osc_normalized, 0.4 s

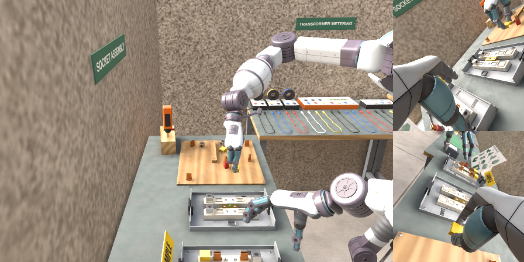R 652 -38 950, -1 -1 -100, 14 99 -1, 9, tips 21 38 153, 23 80 155, 9 55 79. L 557 345 971, 31 -4 -95, -84 45 -30, 119, tips 21 14 152, 30 -130 154, 6 -130 154. Base. Camera 697 1068 1592, 9 -91 -41, -100 -9 -1

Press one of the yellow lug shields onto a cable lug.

[0.314, 0.449, 0.005, 0.005, -0.005, 0.207, 1.00, 0.000, 0.000, 0.000, 0.000, 0.000, 0.000, 0.000, 0.000, 0.000, 0.000, 0.000, 0.000, 0.000, 0.000, 0.000, -1.00, 0.000, 0.000, 0.000, 0.000, 0.000, 0.000, 0.000, 0.000, 0.000, 0.000, 0.000, 0.000]
